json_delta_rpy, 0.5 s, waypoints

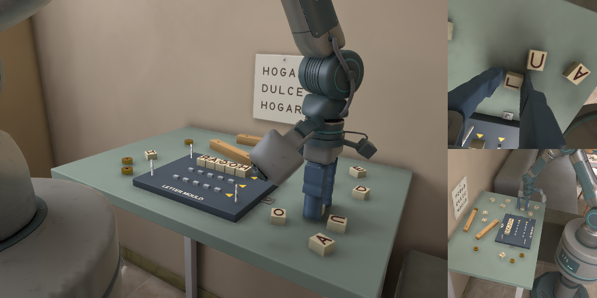R 124 -501 14, 0 0 -100, -67 74 0, 37. Base. Camera -348 -220 311, 92 -22 -32, -22 -97 2

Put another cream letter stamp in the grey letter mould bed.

{"arm": {"position": {"x": 0.5, "y": 0.4, "z": -0.1}, "grip": 0.18}, "base": {"forward": 0.0, "left": -0.1, "turn_left": 0.0}}
